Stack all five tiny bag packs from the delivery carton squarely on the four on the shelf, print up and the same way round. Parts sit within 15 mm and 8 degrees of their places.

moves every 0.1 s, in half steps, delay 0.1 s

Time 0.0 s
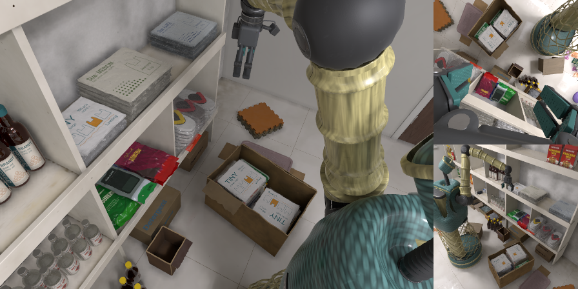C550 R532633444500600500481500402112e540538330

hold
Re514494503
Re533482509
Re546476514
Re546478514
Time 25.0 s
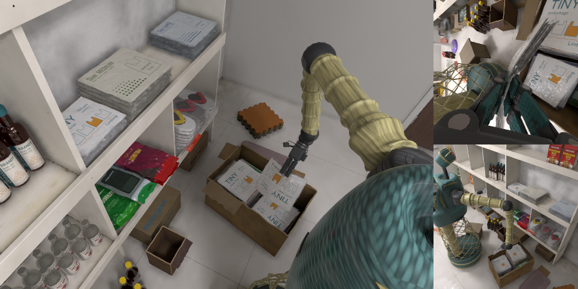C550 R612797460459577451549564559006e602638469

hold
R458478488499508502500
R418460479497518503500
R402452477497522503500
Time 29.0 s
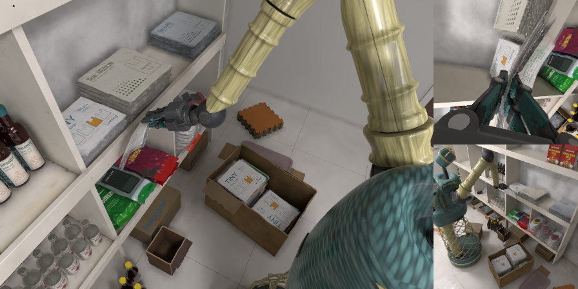C550 R457667415416545531542589485006e564536404

R432418499503506508500e494472438
R420430508503508508500e483486450
R413440516502506507500
R408456522502504505500
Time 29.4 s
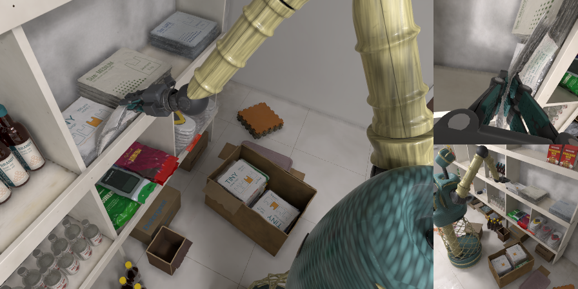C550 R442649415415540536536592484006e562529390

R406468528502504505500
R403482534e446532496
R403492540503500503500e445542509
R405502545503500503500e441548514
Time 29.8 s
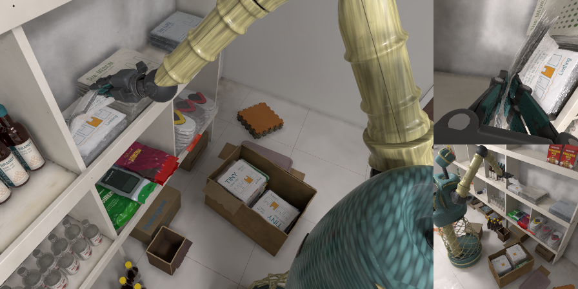C550 R421642420415537538534593484006e552533385

R405506545e439554513
R404506542e439558513
R406508543501500503500
R408508544
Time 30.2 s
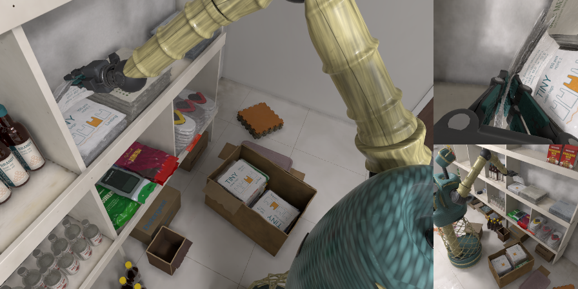C550 R400642430415536539533593485006e539544387

R411508543503500503500
R429504535
R450502524e470542510
R478500513e487524512
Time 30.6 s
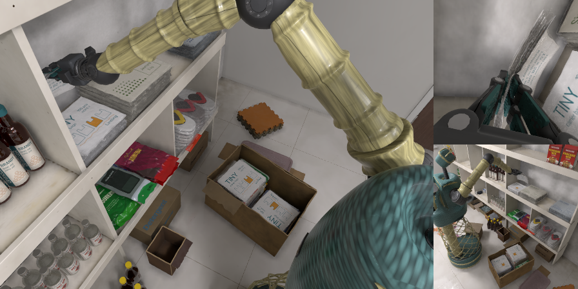C550 R381644439415535539532594486006e526558387

Re497508507
hold
R503498499501500503500
hold
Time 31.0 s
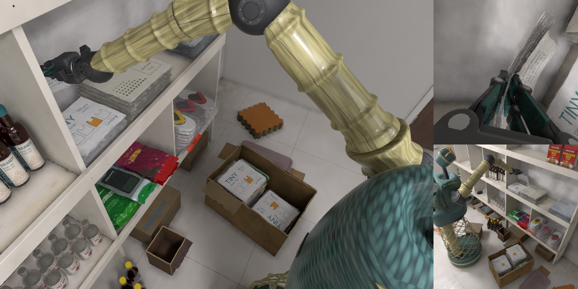C550 R378644440415535539532594486006e525560388

hold
hold
R500498500
hold
